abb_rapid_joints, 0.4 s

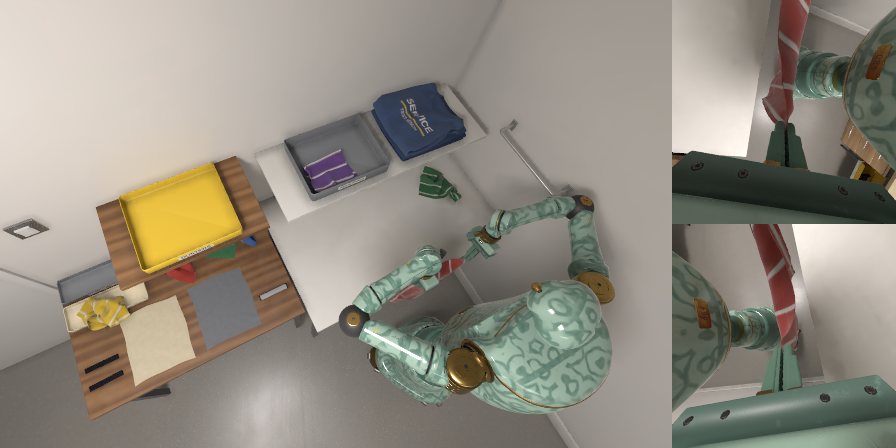R joints 83 48 -87 128 121 -86 15, 306 -102 1120, -17 34 -92, 98 1 -18, 2. L joints 80 41 -78 128 134 -116 35, 302 128 1136, -17 -8 -98, -99 0 17, 2. Torso joints 467. Base. Camera 218 610 2344, 32 -24 -92, -46 -89 7
T_ROB_R: MoveAbsJ [83.0,47.5,-86.9,128.2,121.4,-86.5,15.0], vmax, fine, tool0;
T_ROB_R: g_MoveTo 1.9;
T_ROB_L: MoveAbsJ [79.9,41.5,-77.8,127.7,134.0,-116.3,35.3], vmax, fine, tool0;
T_ROB_L: g_MoveTo 1.9;
Set_torso [467.2];
Set_base [0.0,0.0,0.0];

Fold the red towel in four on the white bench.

T_ROB_R: MoveAbsJ [77.8,47.2,-88.4,127.0,114.7,-84.0,12.9], vmax, fine, tool0;
T_ROB_R: g_MoveTo 2.9;
T_ROB_L: MoveAbsJ [72.5,41.5,-79.0,126.7,124.5,-114.0,31.9], vmax, fine, tool0;
T_ROB_L: g_MoveTo 3.0;
Set_base [0.1,0.1,0.0];
